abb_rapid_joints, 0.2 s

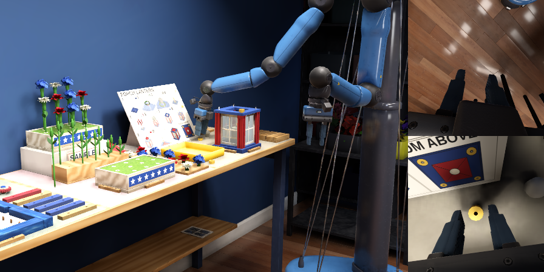R joints 29 29 47 -5 -67 -155, 555 -494 883, 12 -15 -98, -79 -62 0, 37. L joints 26 -3 115 0 -109 -135, 388 365 1009, 5 3 -100, -94 33 -4, 33. Torso joints 845. Base. Camera 1296 2062 1425, -28 -94 -21, -96 28 0
T_ROB_R: MoveAbsJ [28.6,29.4,47.5,-4.6,-66.7,-155.2], vmax, fine, tool0;
T_ROB_R: g_MoveTo 37.3;
T_ROB_L: MoveAbsJ [25.9,-2.5,114.9,-0.1,-109.1,-135.3], vmax, fine, tool0;
T_ROB_L: g_MoveTo 33.3;
Set_torso [845.0];
Set_base [0.0,0.0,0.0];

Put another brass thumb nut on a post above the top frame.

T_ROB_R: MoveAbsJ [28.4,29.9,44.9,-4.8,-64.7,-154.8], vmax, fine, tool0;
T_ROB_L: MoveAbsJ [25.9,-2.5,114.9,-0.1,-109.0,-135.3], vmax, fine, tool0;
